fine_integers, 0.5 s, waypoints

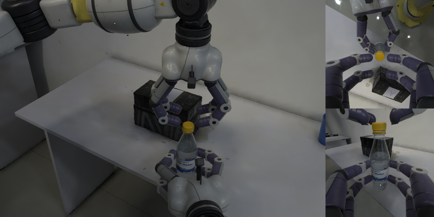R 749 9 78, 50 83 -26, 86 -51 0, 50, tips 29 -37 234, 29 39 234, -29 39 234, -29 -39 234. L 771 35 211, 0 0 -100, -75 66 0, 41, tips 29 33 211, 29 -34 210, -29 -33 210, -29 33 210. Camera 271 -517 766, 49 66 -57, 80 -60 0
74872,934,7799,-18336,-10386,-14046,5037,2950,-3740,23375,2948,3857,23356,-2948,3889,23376,-2948,-3894,23381,77076,3482,21130,-12884,28627,-12,4125,2948,3328,21063,2948,-3357,21021,-2948,-3301,21007,-2948,3301,21007

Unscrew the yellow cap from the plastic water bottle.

74874,937,7809,-18333,-10371,-14038,3553,2950,-1940,22875,2948,1105,22482,-2948,1007,22397,-2948,-1133,22484,77081,3494,20971,-12887,28625,-10,2585,2948,2565,21129,2948,-2463,21104,-2948,-2453,21090,-2948,2453,21090
